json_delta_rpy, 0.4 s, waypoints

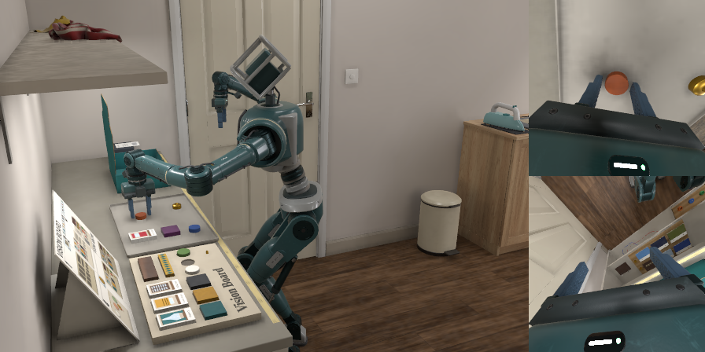R 280 -360 204, 0 0 -100, 0 100 0, 110. L 490 316 23, 0 0 -100, -86 -51 0, 50. Base. Camera -95 2038 767, 7 -94 -33, -100 -7 -2

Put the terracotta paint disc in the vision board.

{"left": {"position": {"x": 0.0, "y": 0.1, "z": 0.9}, "grip": 0.29}, "base": {"forward": -0.1, "left": 0.1, "turn_left": 0.0}}
